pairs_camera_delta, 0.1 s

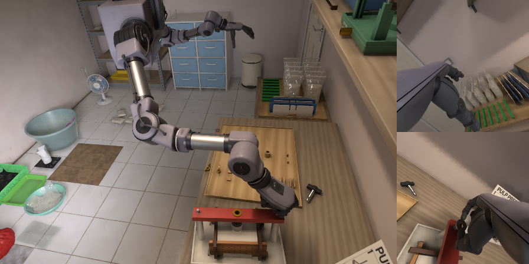R 236 232 780, 8 79 61, 94 14 -30, 12, tips 15 27 108, 22 63 110, 5 44 65, -12 42 58, -28 39 53. L 261 -528 1522, 50 70 51, -86 37 34, 96, tips 15 12 123, 26 -105 124, 5 -106 125, -16 -106 122, -40 -102 103. Base. Camera 872, -8 -79 -61

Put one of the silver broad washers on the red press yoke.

R: position x=-3 y=+10 z=-7 rotation rx=-0.3 ry=+0.4 rz=+0.1 grip=-12 thumb thumb_x=+0 thumb_y=+3 thumb_z=-1 index index_x=+0 index_y=-3 index_z=-1 middle middle_x=+0 middle_y=+0 middle_z=+0 ring ring_x=+0 ring_y=+0 ring_z=+0 little little_x=+0 little_y=+0 little_z=+0 | L: position x=+0 y=+0 z=+0 rotation rx=+0.1 ry=+0.0 rz=+0.0 thumb thumb_x=+0 thumb_y=+0 thumb_z=+0
